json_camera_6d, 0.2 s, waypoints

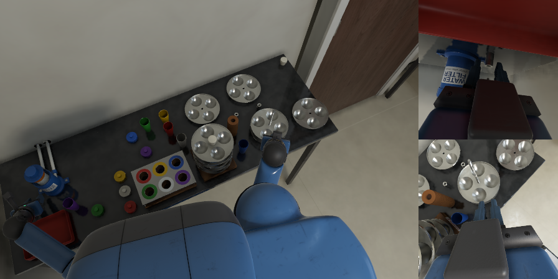R 253 -4 1182, 22 -23 95, 97 19 -18, 14. L -692 241 1237, -24 -22 95, -92 36 -14, 34. Base. Camera 1234, -3 -43 -90
{"right": {"position": [0.253, -0.004, 1.182], "rotation": [0.141, -0.954, -0.264, 0.965, 0.191, -0.177], "gripper": 0.014}, "left": {"position": [-0.692, 0.241, 1.237], "rotation": [0.311, 0.905, 0.290, -0.921, 0.363, -0.144], "gripper": 0.034}, "base": [0.000, 0.000, 0.000]}

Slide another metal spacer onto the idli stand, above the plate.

{"right": {"position": [0.253, -0.004, 1.182], "rotation": [0.141, -0.954, -0.265, 0.966, 0.192, -0.176], "gripper": 0.014}, "left": {"position": [-0.692, 0.245, 1.245], "rotation": [0.311, 0.905, 0.290, -0.921, 0.362, -0.145], "gripper": 0.034}, "base": [0.000, 0.000, 0.000]}
